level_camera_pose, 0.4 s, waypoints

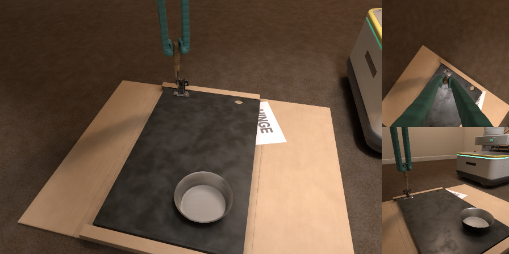R -59 445 849, 0 100 0, 97 0 24, 22. Camera 681, -1 69 72, 100 2 0
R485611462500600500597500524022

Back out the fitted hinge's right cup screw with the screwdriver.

R485612463500600500591500459013
